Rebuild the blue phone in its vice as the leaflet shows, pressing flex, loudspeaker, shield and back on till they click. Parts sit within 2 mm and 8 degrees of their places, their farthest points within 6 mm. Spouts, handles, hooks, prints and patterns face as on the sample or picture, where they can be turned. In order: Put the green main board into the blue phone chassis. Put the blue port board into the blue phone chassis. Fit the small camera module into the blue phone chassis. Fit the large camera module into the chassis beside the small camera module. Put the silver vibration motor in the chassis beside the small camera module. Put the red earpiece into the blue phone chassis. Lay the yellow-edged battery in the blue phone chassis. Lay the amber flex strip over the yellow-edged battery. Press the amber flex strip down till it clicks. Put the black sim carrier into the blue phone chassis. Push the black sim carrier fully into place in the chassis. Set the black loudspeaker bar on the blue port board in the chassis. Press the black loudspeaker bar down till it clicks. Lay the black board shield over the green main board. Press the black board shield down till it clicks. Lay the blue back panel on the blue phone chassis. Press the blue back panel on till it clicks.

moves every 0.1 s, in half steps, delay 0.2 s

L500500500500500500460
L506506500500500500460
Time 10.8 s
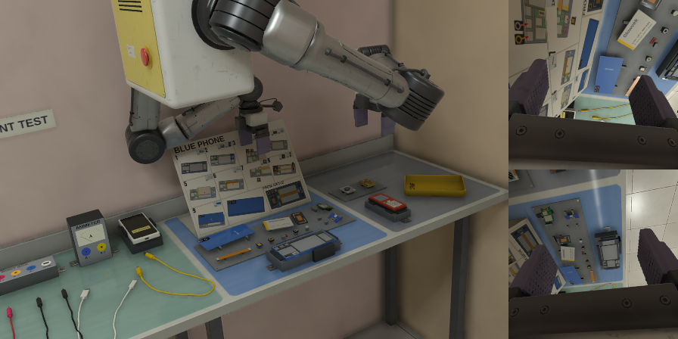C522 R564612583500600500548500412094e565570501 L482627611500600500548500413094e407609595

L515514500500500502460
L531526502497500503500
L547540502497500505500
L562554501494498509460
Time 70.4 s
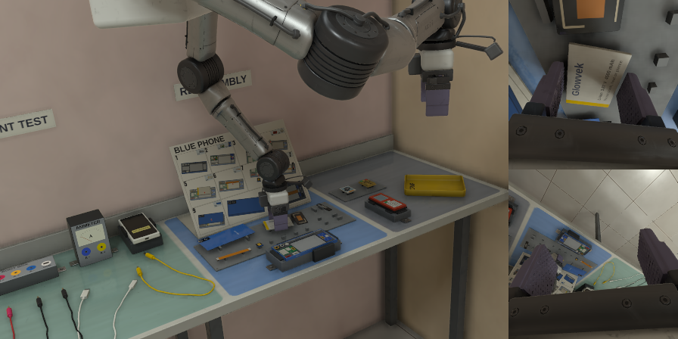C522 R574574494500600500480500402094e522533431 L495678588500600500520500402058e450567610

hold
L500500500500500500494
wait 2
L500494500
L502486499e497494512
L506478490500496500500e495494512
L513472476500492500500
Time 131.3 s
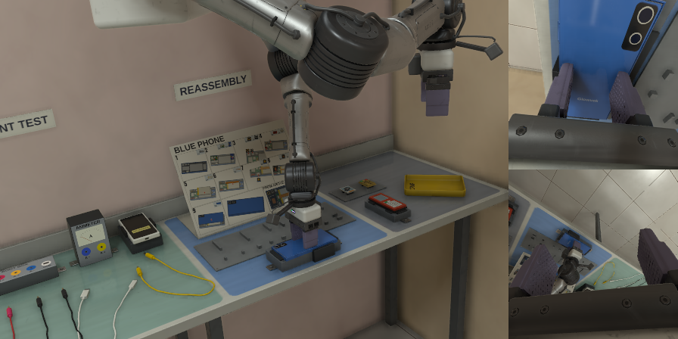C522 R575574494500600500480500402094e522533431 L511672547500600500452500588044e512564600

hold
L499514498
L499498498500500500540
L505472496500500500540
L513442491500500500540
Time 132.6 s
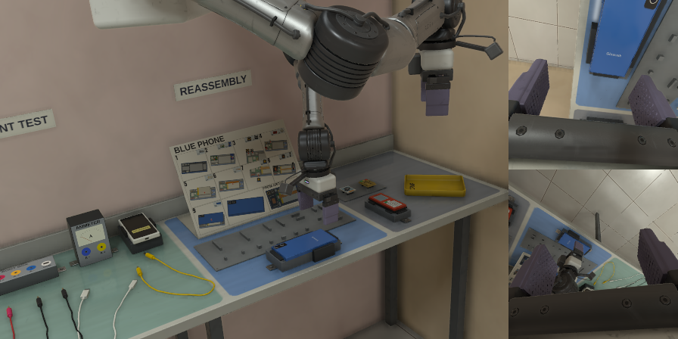C522 R574574494500600500480500402094e522533431 L521649541500600500452500588093e523554607

hold
hold
hold
hold
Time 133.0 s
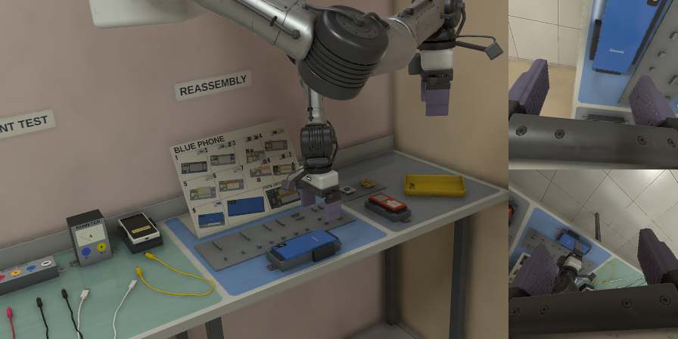C522 R574574494500600500480500402094e522533431 L521648541500600500452500588093e524554607

hold
hold
hold
hold
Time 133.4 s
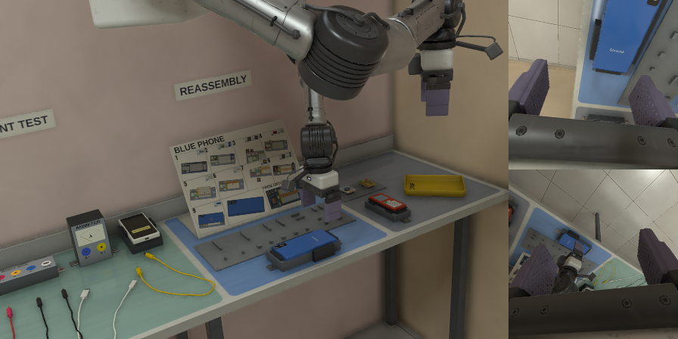C522 R574574494500600500480500402094e522533431 L521648541500600500452500588093e524554607

hold
hold
hold
hold
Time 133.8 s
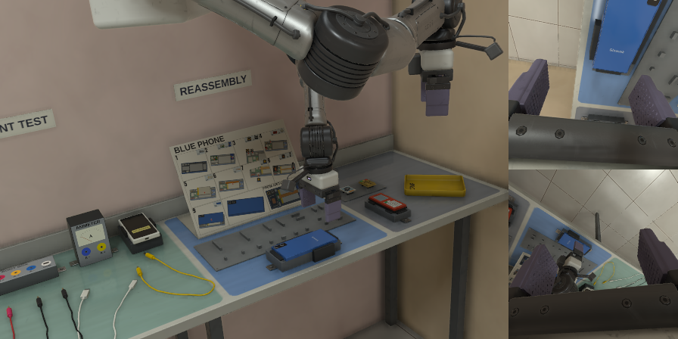C522 R574574494500600500480500402094e522533431 L521648541500600500452500588093e524554607

done
